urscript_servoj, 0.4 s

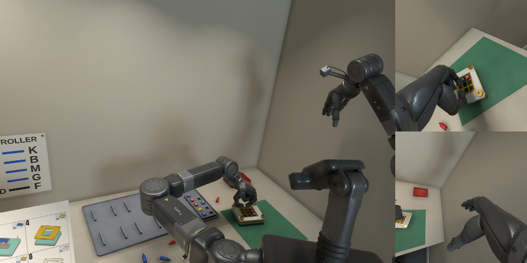R joints 148 8 -78 42 -94 106 -145, 545 -85 1294, 0 0 -100, 100 -1 0, 96, tips 15 -12 123, 21 106 124, 4 106 125, -13 107 122, -28 104 102. L joints 100 50 -83 100 98 -60 -12, 537 148 864, -1 0 -100, -49 87 0, 2, tips 18 -34 107, 19 -60 108, 6 -43 74, -10 -40 66, -21 -39 59. Torso joints 162. Base. Camera -459 280 1599, 92 8 -39, 14 -99 10
servoj([2.5824, 0.1397, -1.3544, 0.7349, -1.6409, 1.8540, -2.5342]) # right
rq_move(0) # right
set_thumb([0.015, -0.012, 0.123]) # right
set_index([0.021, 0.106, 0.124]) # right
set_middle([0.004, 0.106, 0.125]) # right
set_ring([-0.013, 0.107, 0.122]) # right
set_little([-0.028, 0.104, 0.102]) # right
servoj([1.7482, 0.8801, -1.4508, 1.7515, 1.7158, -1.0484, -0.2132]) # left
rq_move(249) # left
set_thumb([0.018, -0.034, 0.107]) # left
set_index([0.019, -0.060, 0.108]) # left
set_middle([0.006, -0.043, 0.074]) # left
set_ring([-0.010, -0.040, 0.066]) # left
set_little([-0.021, -0.039, 0.059]) # left
set_torso([0.162])
set_base([0.000, 0.000, 0.0000])

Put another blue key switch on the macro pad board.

servoj([2.5801, 0.1407, -1.3551, 0.7348, -1.6411, 1.8525, -2.5349]) # right
servoj([1.7130, 1.1641, -1.4250, 1.8333, 1.7610, -1.0048, -0.2950]) # left
rq_move(250) # left
set_index([0.019, -0.060, 0.107]) # left
set_little([-0.022, -0.040, 0.059]) # left
set_base([0.000, 0.000, -0.0003])
